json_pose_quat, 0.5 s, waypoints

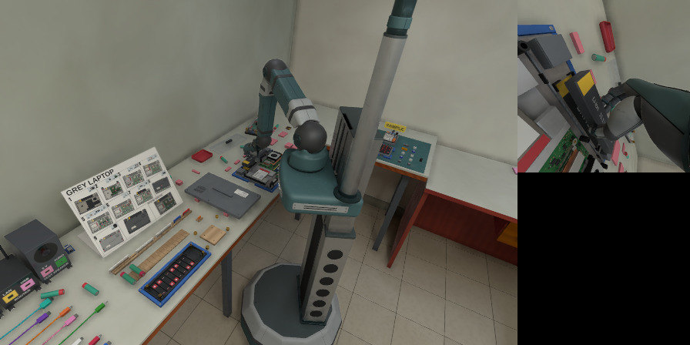R 271 -478 853, -27 -45 -85, 87 -49 -2, 35, tips 17 21 124, 24 71 125, 7 71 125. Base. Camera 226 907 1737, 1 -81 -58, -100 -5 5
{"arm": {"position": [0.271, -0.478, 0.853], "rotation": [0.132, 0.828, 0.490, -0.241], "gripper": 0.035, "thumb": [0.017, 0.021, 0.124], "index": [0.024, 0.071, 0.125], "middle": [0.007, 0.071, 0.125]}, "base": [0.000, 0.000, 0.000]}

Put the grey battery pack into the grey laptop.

{"arm": {"position": [0.270, -0.478, 0.835], "rotation": [0.124, 0.820, 0.502, -0.248], "gripper": 0.020, "thumb": [0.018, 0.042, 0.119], "index": [0.023, 0.060, 0.123], "middle": [0.006, 0.061, 0.122]}, "base": [0.000, 0.000, -0.001]}
